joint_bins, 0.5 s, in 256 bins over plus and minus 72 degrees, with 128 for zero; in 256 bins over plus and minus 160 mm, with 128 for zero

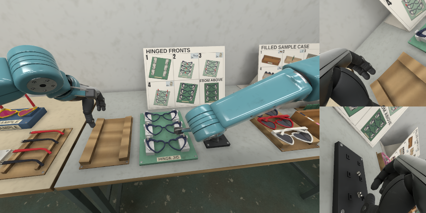R joints 133 36 -126 130 67 -109 126, 481 -292 37, -6 -40 -92, 72 -65 24, 3, tips 18 34 107, 18 60 107, 6 43 74. L joints 116 39 -85 107 69 -79 61, 593 129 113, -1 0 -100, -99 17 1, 71, tips 15 -4 124, 21 -90 126, 4 -90 126. Torso joints 148. Base. Camera 228 -18 394, 79 -16 -60, -20 -98 0

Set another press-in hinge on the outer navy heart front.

126 141 136 124 137 135 147 8 128 128 128 128 128 128 128 128 128 128 128 128 128 128 128 128 188 128 128 128 128 128 128 128 128 128 128 128 128 128
